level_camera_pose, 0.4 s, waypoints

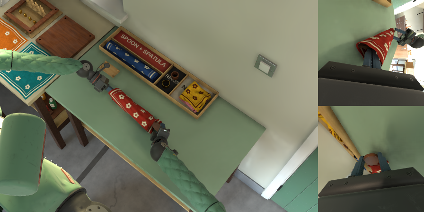R 12 1772 815, 1 60 80, -41 73 -55, 39. L -205 1780 1009, 76 47 -44, 2 -70 -71, 2. Base. Camera 1809, 0 88 47, 100 0 0
R503943454501560580459573445039 L449945502576547456502430429002 B500500500

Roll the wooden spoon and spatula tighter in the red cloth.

R503943454501560580459573445030 L448945502577544454483444419000
